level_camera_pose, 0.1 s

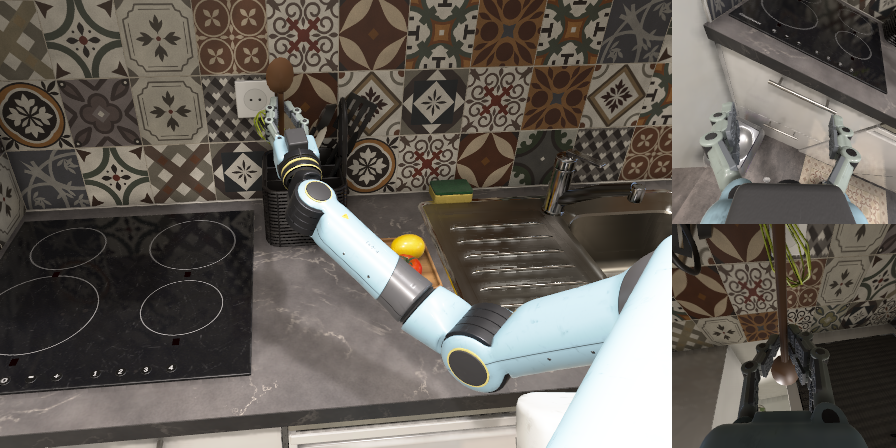R -92 381 928, -26 -31 91, -96 3 -26, 11. L -375 645 340, -25 54 80, 88 -21 42, 104. Camera 718, 0 56 83, 100 -1 0
R477595482474469591404503474011 L406661335475554580588479542104

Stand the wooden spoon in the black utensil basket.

R477596482474469591404503474008
